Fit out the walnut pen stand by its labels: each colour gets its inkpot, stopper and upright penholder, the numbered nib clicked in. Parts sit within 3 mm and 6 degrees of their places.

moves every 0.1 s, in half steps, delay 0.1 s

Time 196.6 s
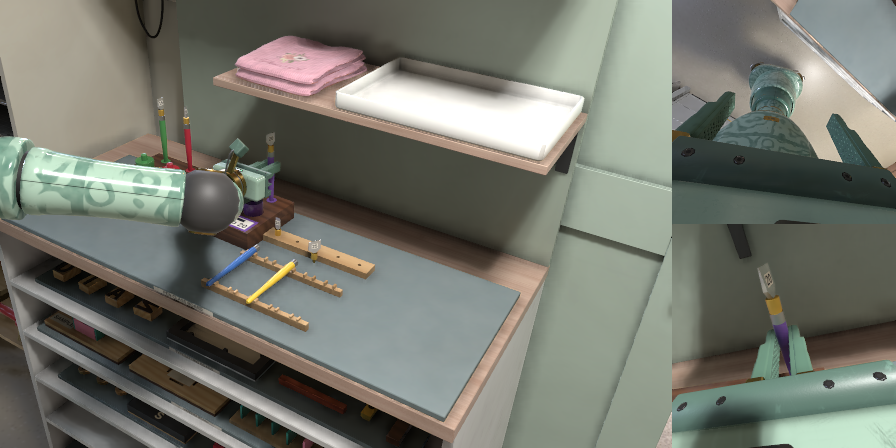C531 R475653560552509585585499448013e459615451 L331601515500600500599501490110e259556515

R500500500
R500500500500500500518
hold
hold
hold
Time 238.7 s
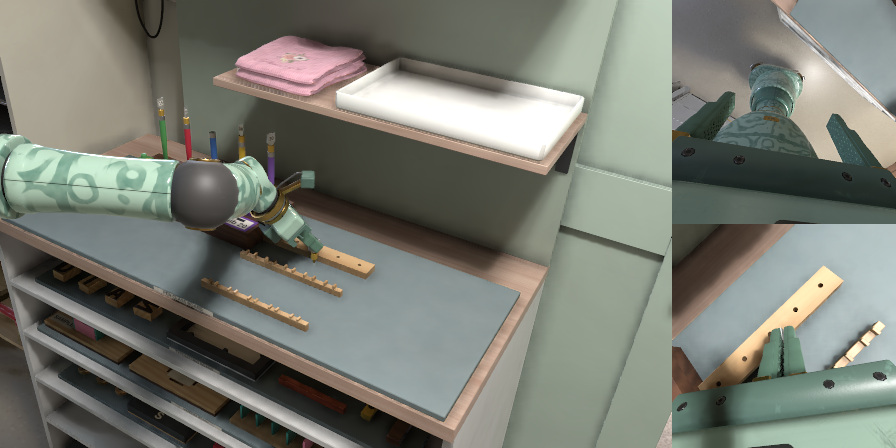C531 R499675516559576528543500410003e462603435 L331601515500600500599501490110e259558516

hold
hold
hold
R500484498
R498468500
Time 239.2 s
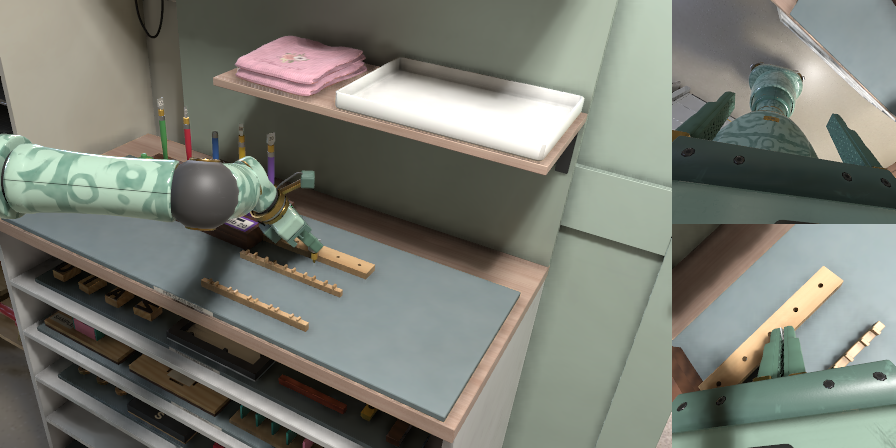C531 R499674516559576528543500410003e462603435 L331601515499600500599501490110e259558516

R485460502
R470458505500498498500
R454456509
R443456513500498498500
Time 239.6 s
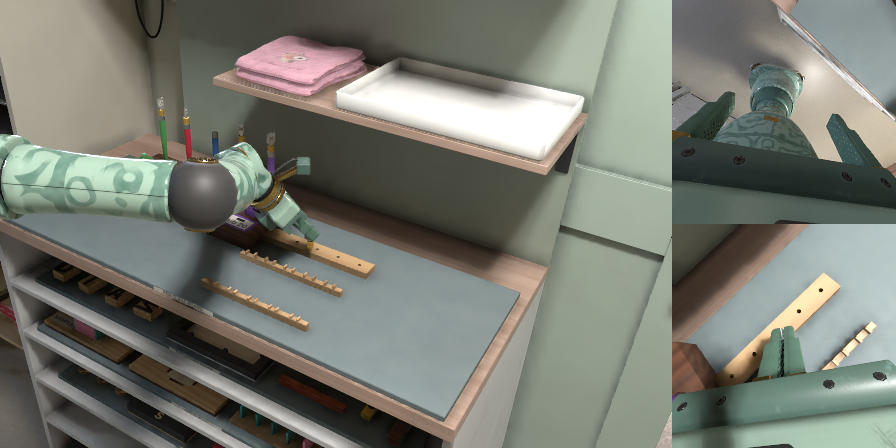C531 R495666516559575529544500410003e461602433 L331601515499600500599501490110e260558516

R430452517500496498500
R421450519500496498500
R413448519500496498500
R406448520501496496500
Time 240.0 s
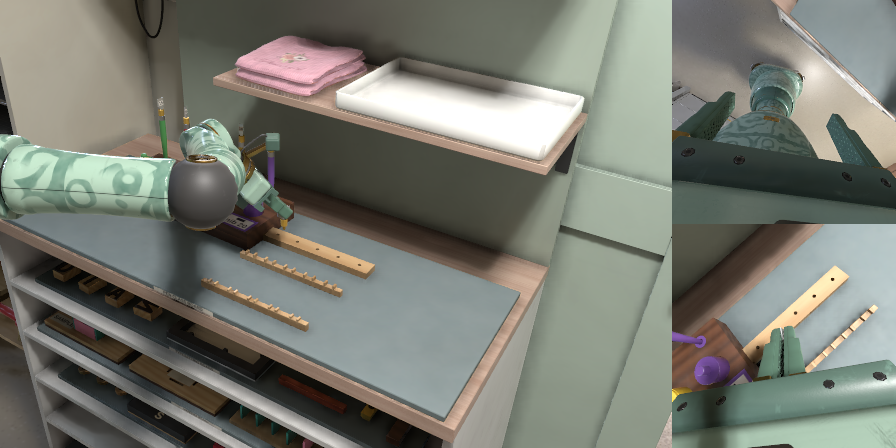C531 R480656520560574531546499411003e462601435 L331601515499600500599501490110e260558516

R403446523503496497500
R406446528502496499500
R410450539500496498500
R415454553500496498500e489488592
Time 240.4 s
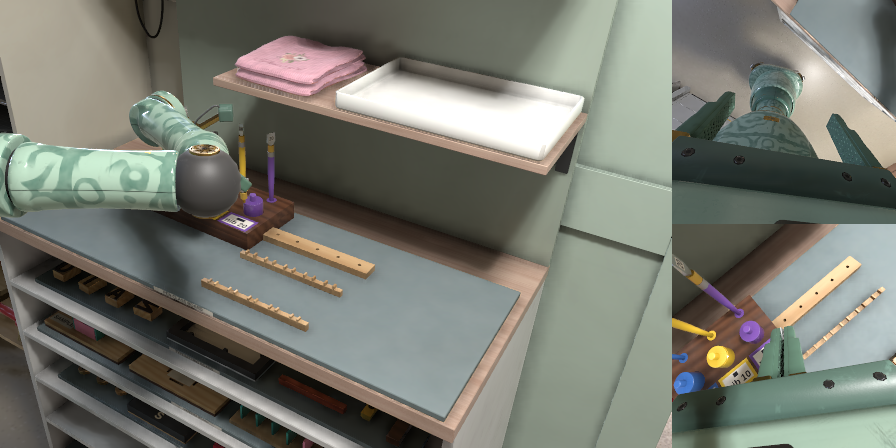C531 R460645525560573534549500413003e461601447 L331601515499600500599501490110e260558516

R426462572500498500500e480484604
R439468586500500502500
R449480595497500503500
R459482599499500504500
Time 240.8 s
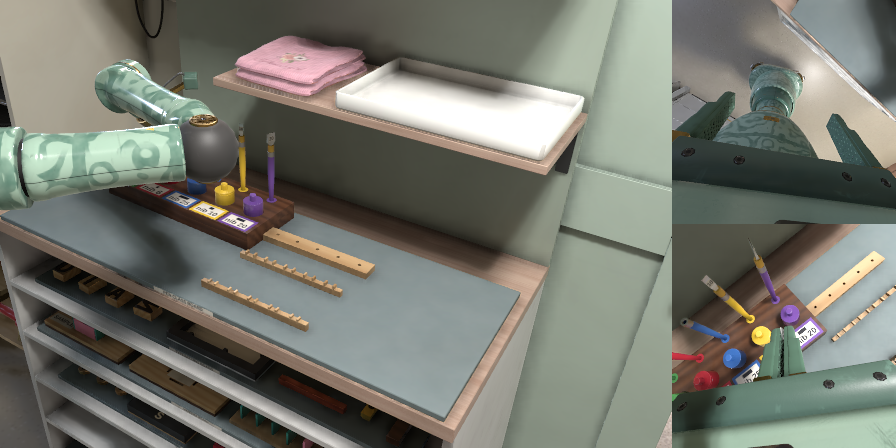C531 R444637544559574533550499413003e455598469 L331601515499600500599501490110e260558516

R463482600
R464484596500500502500
R466486586500502502500
R470488577
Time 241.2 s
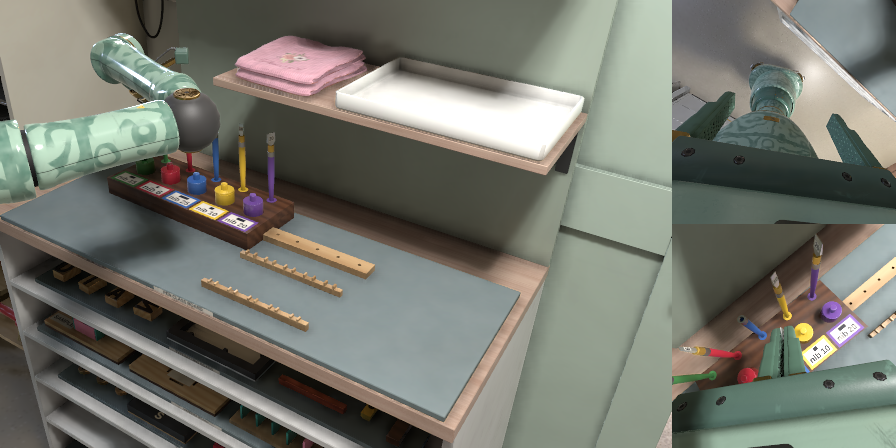C531 R437635562558576531549499413003e444597488 L331601515499600500599501490110e260558516

R479492559501500502500
R486496538
R496498517
hold
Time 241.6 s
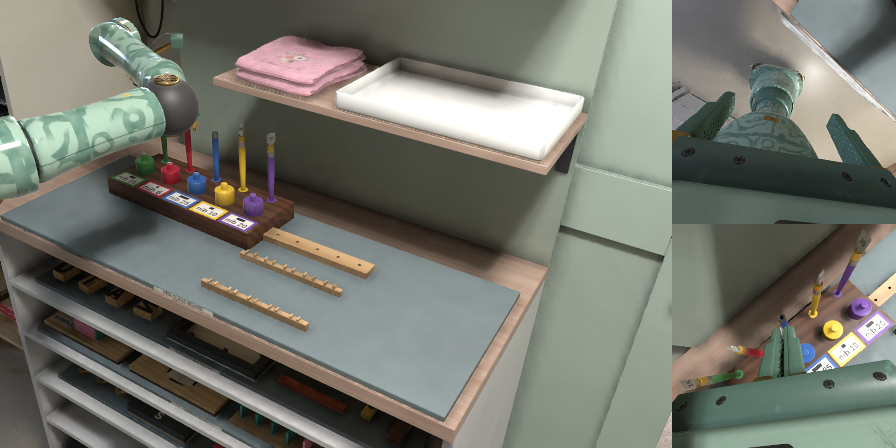C531 R433633574557576531549499413003e437597495 L331601515499600500599501490110e260558516

hold
R500500498
R502500500
R518500509
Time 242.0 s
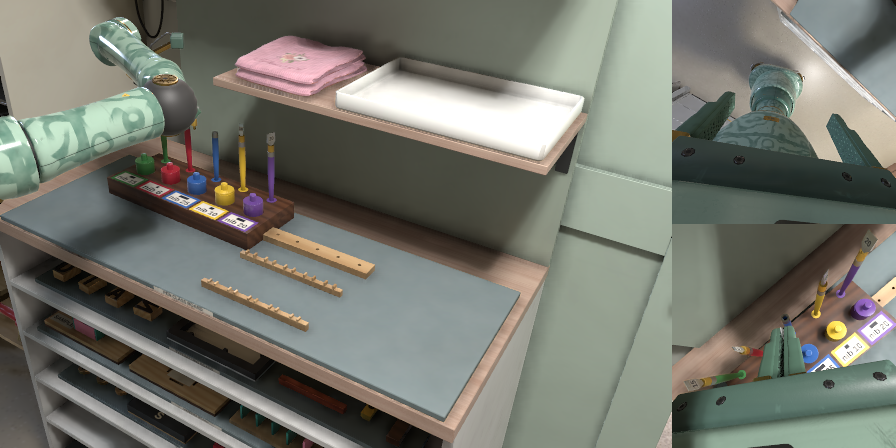C531 R433633574557576531549500413003e438597495 L331601515500600500599501490110e259558516

R535502517
R544504521
R542504521
R525506515500500500500
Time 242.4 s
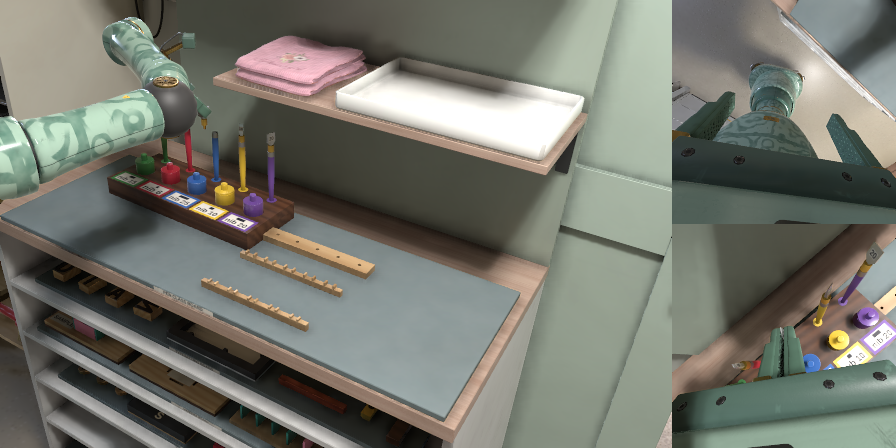C531 R442634578557576531549500413003e437599495 L331601515500600500599501490110e259558516

R509508504
R500510500
R500512498
R499514498
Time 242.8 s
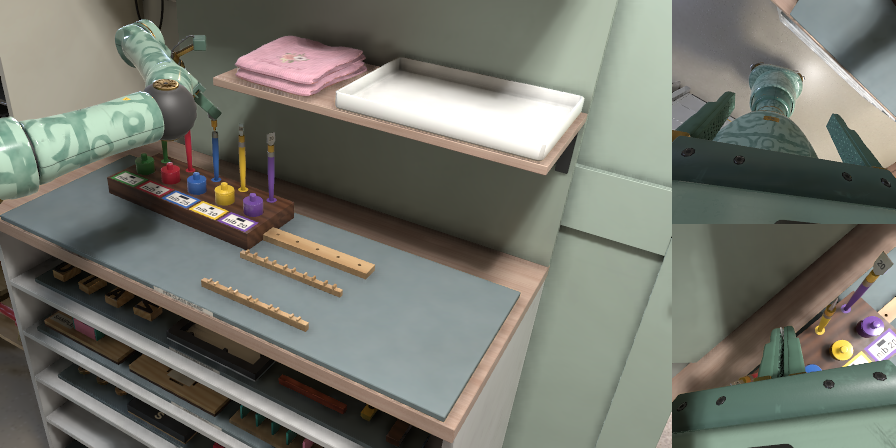C531 R443636579557576531549499413003e437600495 L331601515500600500599501490110e259558516

R499512498
hold
hold
R500498500
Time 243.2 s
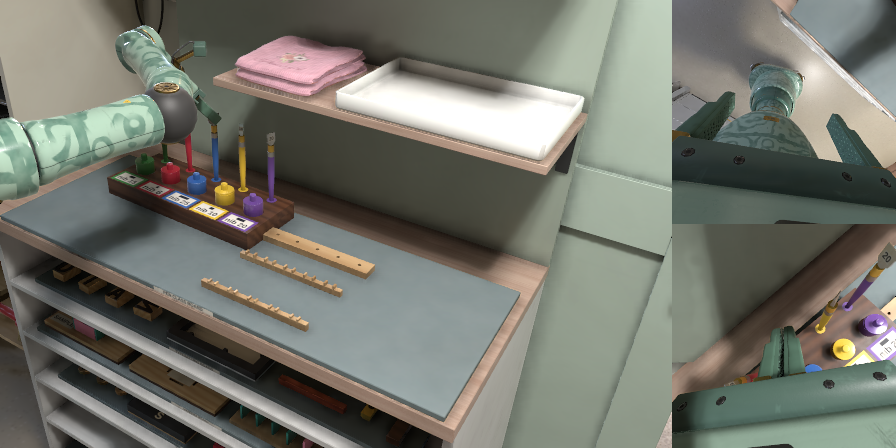C531 R443638579557576531549499413003e437601495 L331601515500600500599501490110e259558516

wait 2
R500500498
R500504498
R500510498
R500516500498500501500
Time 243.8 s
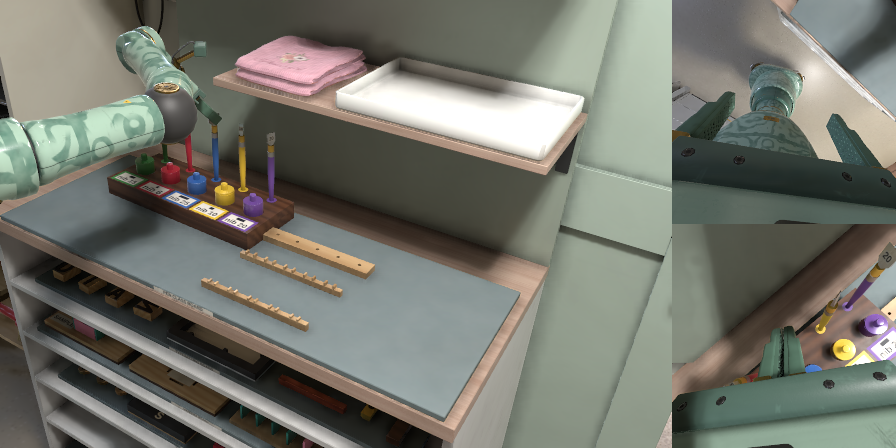C531 R443639579557576531549500413003e437601495 L331601515500600500599501490110e259558516

R502526500495500503500
R504536501495500505500
R504542499493498504500
R506548500
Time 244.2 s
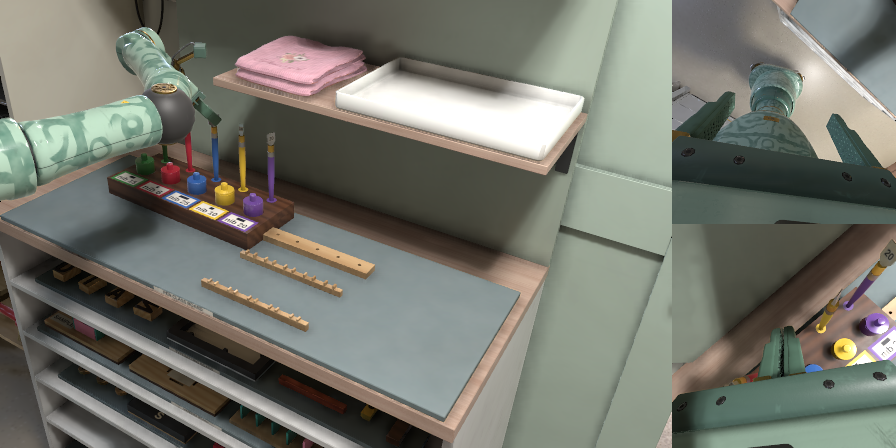C531 R443639579556576531549500413003e437601495 L330601514500600501599500490110e259558517

R506548500493500504500
hold
hold
R508548502492500506500
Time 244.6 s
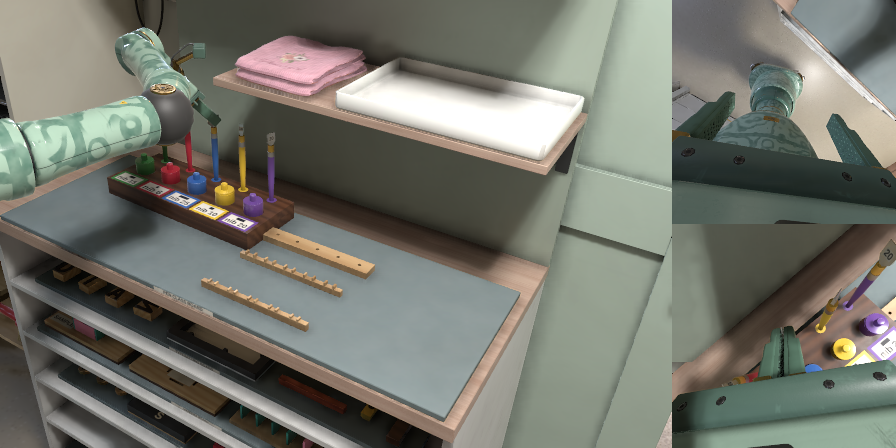C531 R443639579557576531549499413003e437602495 L330601514500600501599500490110e259558517

hold
hold
R504534501495500505500
R504520499498500501500
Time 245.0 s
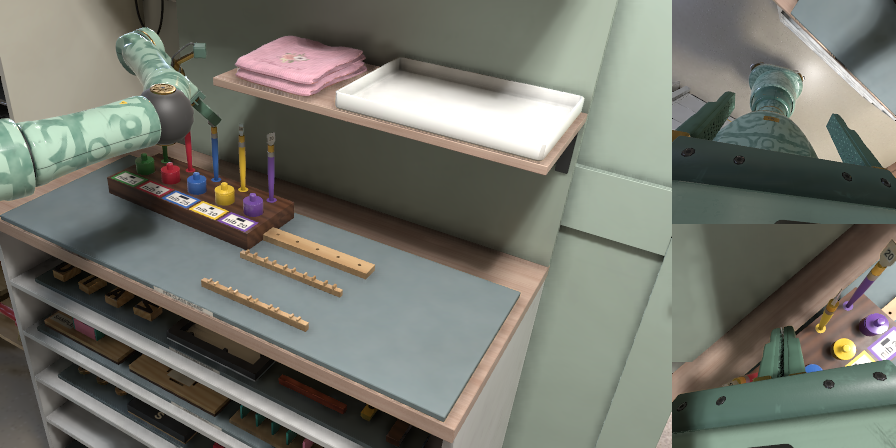C531 R443639579557576531549499413003e437602495 L330601514500600501599500490110e259558517

R504510499
R502500499500500500500
R500492498
R500484498e500486500
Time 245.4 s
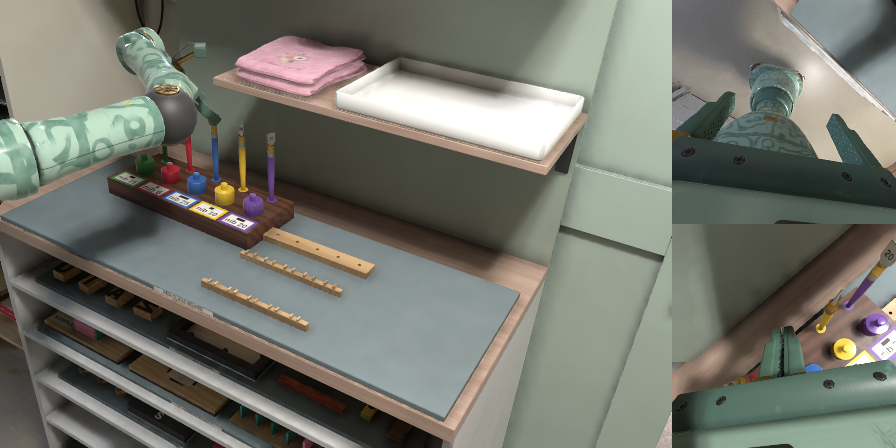C531 R443638579556576531549500413003e438601495 L331601515499600500599501490110e259558516

hold
hold
R500500500
hold
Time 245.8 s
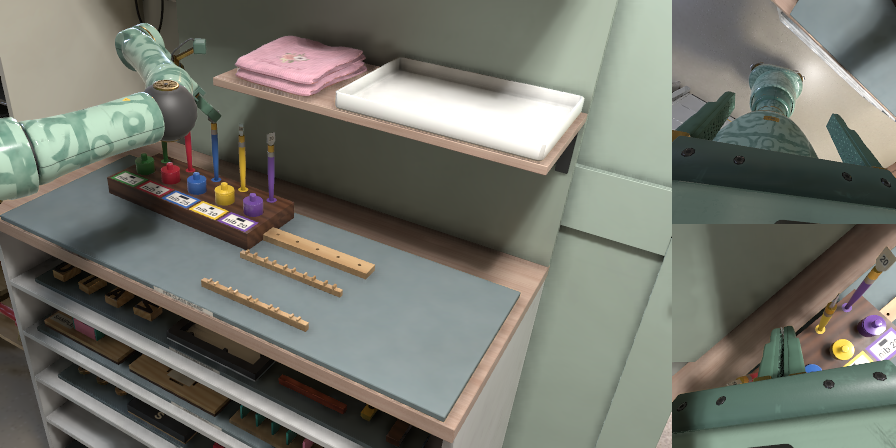C531 R443637579556576531549500413003e437600495 L331601515500600500599501490110e260558516

hold
R500506498
R500512498
R500512498
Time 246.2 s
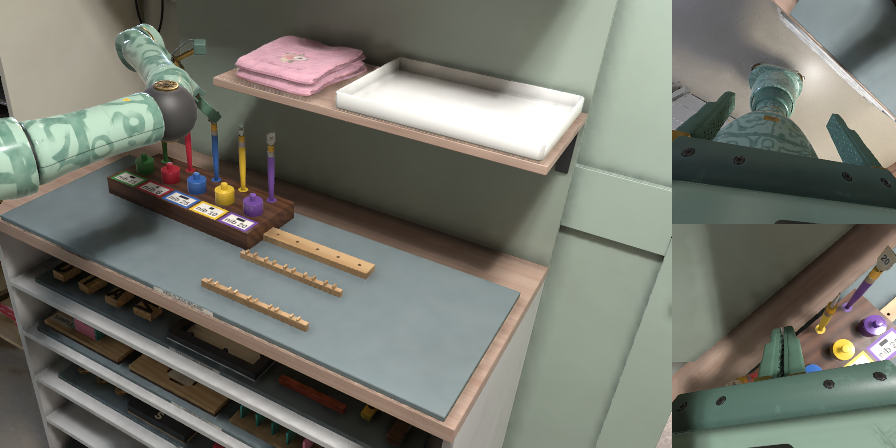C531 R443638579557576531549500413003e437600495 L331601515500600500599501490110e259558516

hold
hold
hold
R500498500500500500527
hold
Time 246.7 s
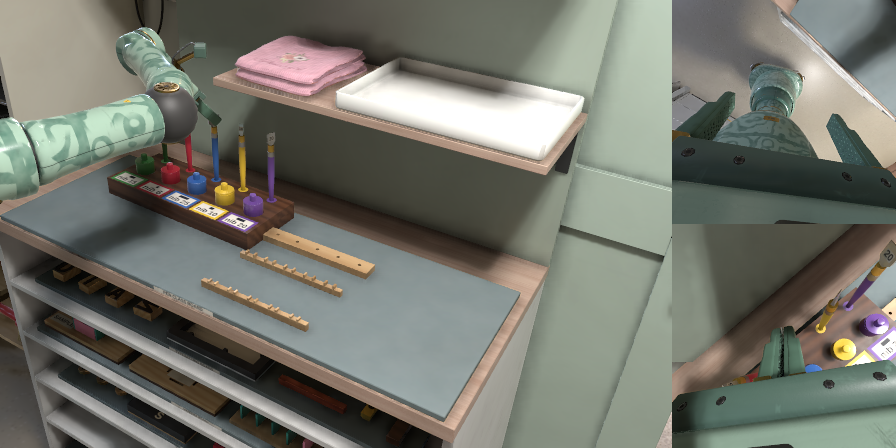C531 R443639579556576531549500413023e438600495 L331601515500600500599501490110e259558516

hold
hold
hold
hold
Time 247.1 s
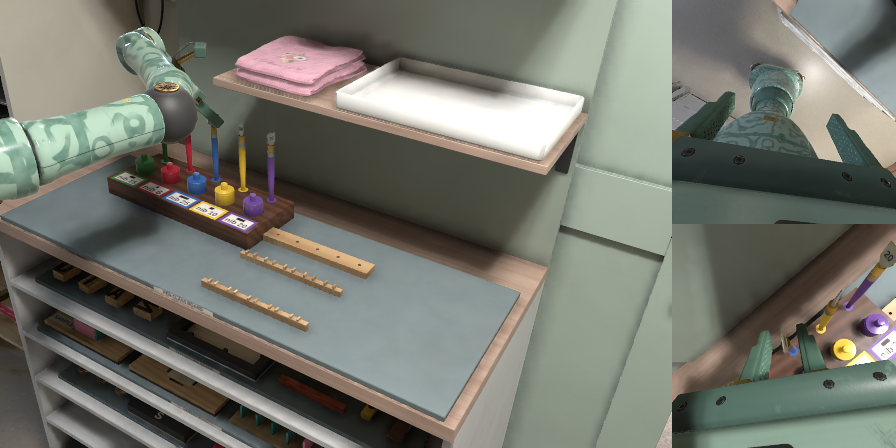C531 R443639579556576531549500413030e437600495 L331601515500600500599501490110e259558516

R500488498
R500468498
R495458495500496498500
R489460485503488495500
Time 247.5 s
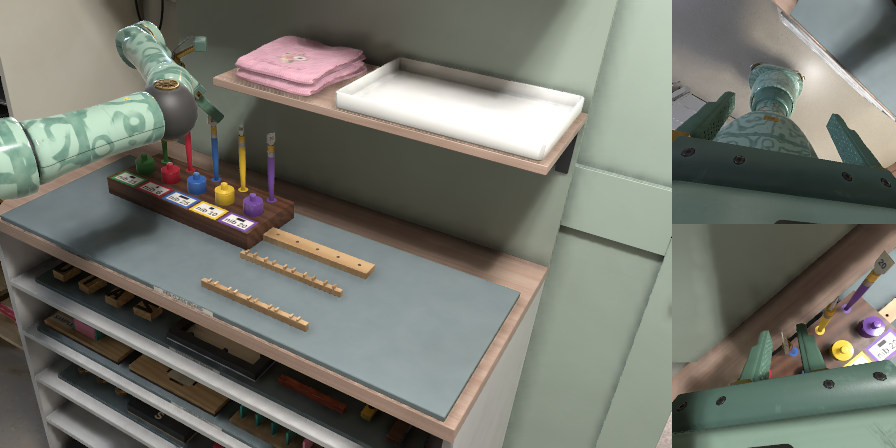C531 R443634579557576532550499413030e438598494 L331601515500600500599501490110e259558516

R482472475507478489500
R478488466507470487500
R474502463509466488500
R470508462511464488500
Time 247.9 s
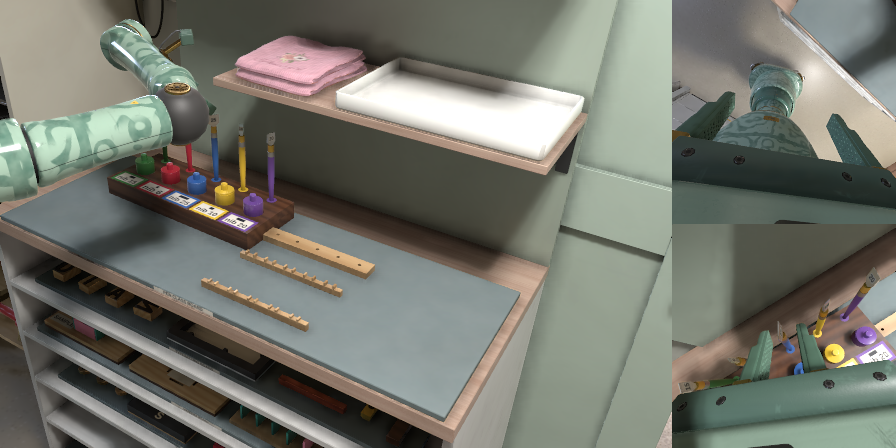C531 R437631571554568550569499427030e446599486 L331601515500600500599500490110e259558516

R469510459513464489500
R468512457513466489500
R468510457513468491500
R469510461510470492500
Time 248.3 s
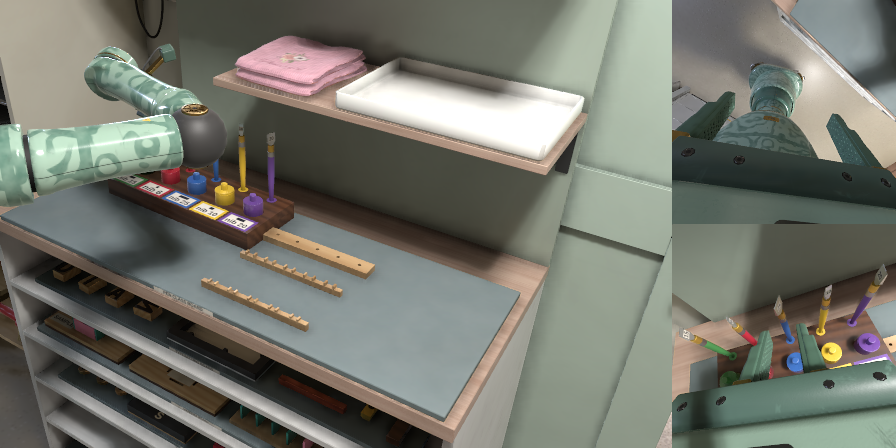C531 R431633563544558569584499446030e453602473 L331601515500600500599500490110e259558516

R475506469510476494500
R483504479507482496500
R489504487504490499500
hold
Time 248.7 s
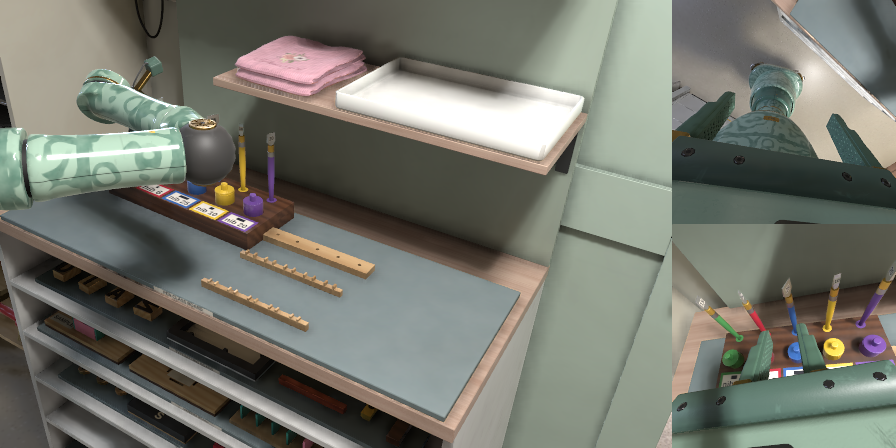C531 R427634559538553576590499456030e457603466 L331601515500600500599500490110e259558516

R499500498500498500500
hold
hold
R500498500
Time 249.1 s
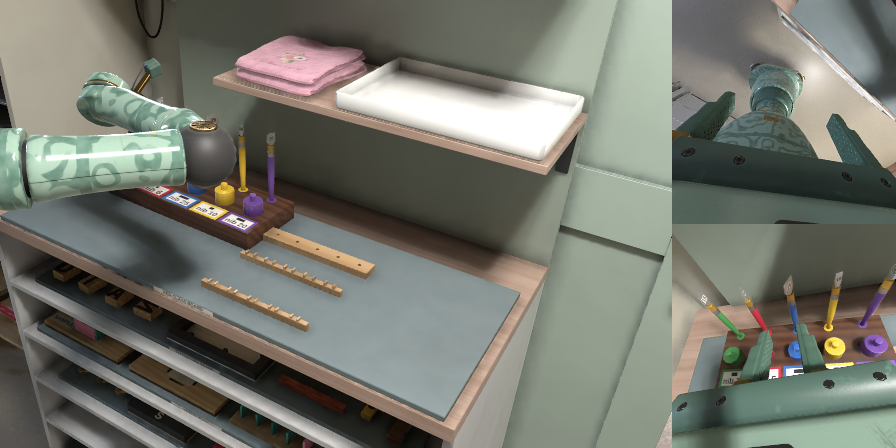C531 R427634558537553576590499457030e457603465 L331601515500600500599501490110e259558516

hold
hold
hold
hold
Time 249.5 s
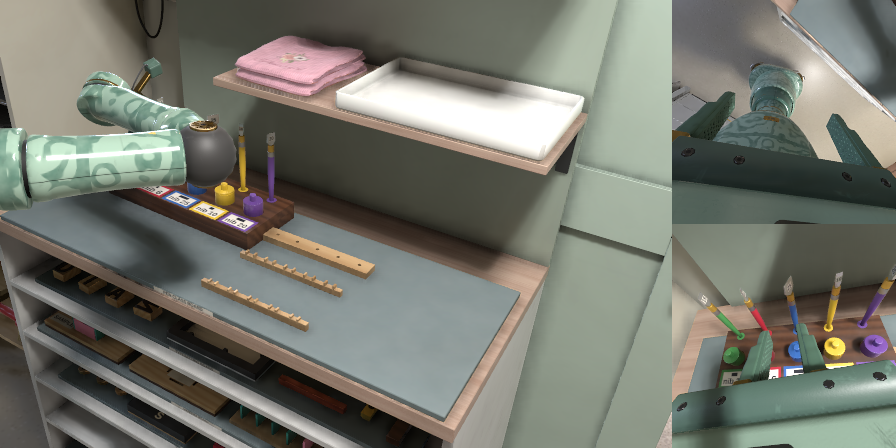C531 R427634559537553576590499457030e457603465 L331601515500600500599501490110e260558516

hold
hold
hold
hold
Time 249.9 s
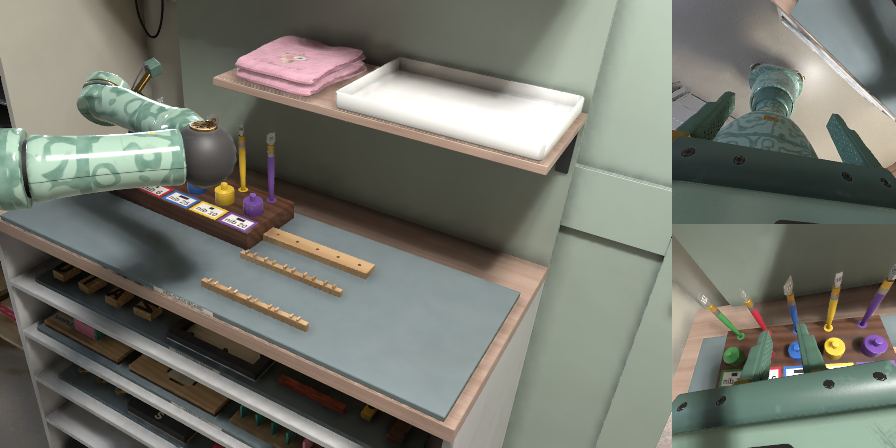C531 R427634559537553576590499457030e457603465 L331601515500600500599501490110e260558516

done
